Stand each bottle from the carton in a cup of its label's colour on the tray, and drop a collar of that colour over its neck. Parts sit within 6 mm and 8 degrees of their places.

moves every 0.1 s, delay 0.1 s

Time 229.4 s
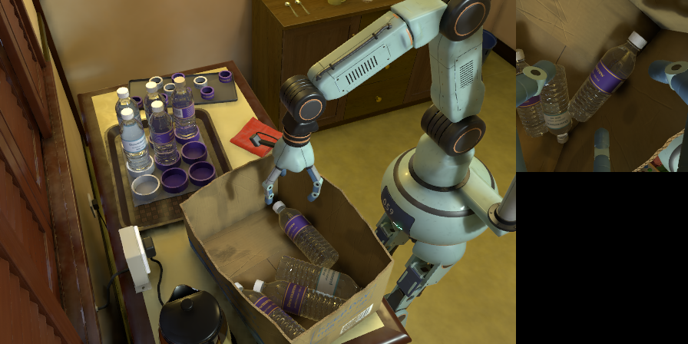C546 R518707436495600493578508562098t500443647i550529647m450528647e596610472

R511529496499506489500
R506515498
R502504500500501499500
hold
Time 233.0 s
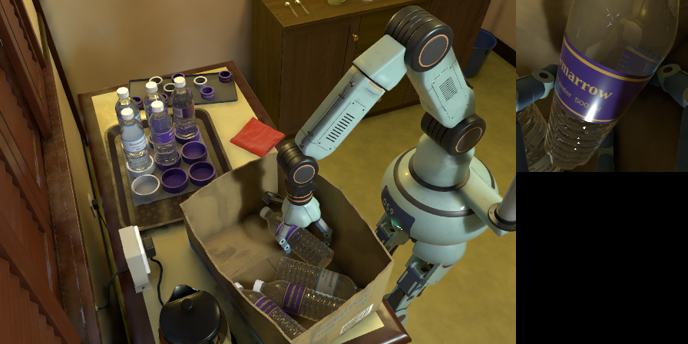C546 R529742427511599492583496556082t500453648i540523647m456532646e579620462

Rt500517502m509485499
Rt500521500i496498500m510485499
R500501500t500523498i493496499
Ri491494499m511484499
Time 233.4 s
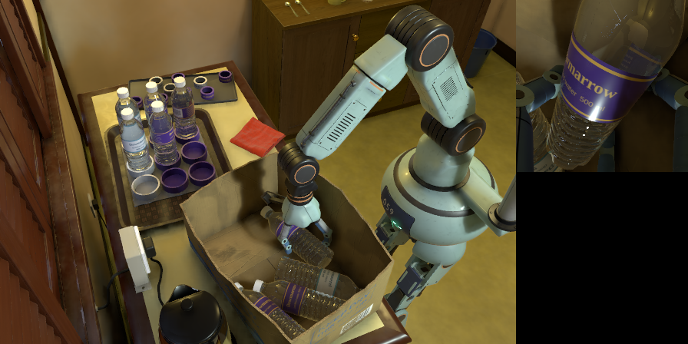C546 R528742427510599492583497556076t500456652i534521647m457533646e579620462

Rt500520497i491493498m511483499
hold
hold
R499489502501499500500
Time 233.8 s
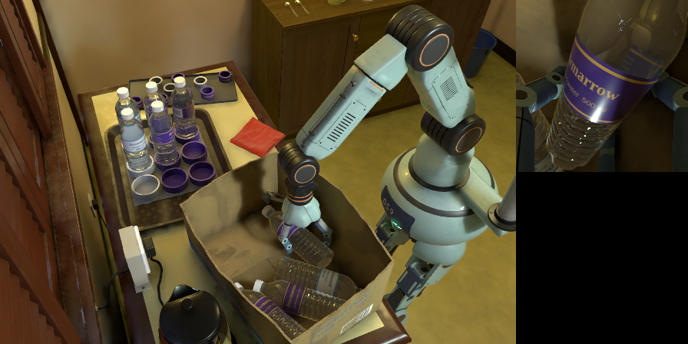C546 R528742427509599492583497556074t500458652i532522647m457533646e580620462

R498476503502498501500
R497463500502498503500
R496456498501497505500i495491498
R494450498501495508500
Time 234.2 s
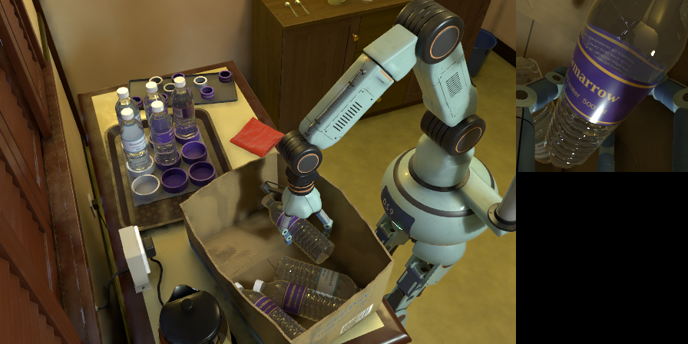C546 R527733427508600494582497558073t500458652i530524647m458532646e584617464

R493448500501495510500m511485499
R491450505501495511500
R489454509500494512500i496491499
R493471507500496508500
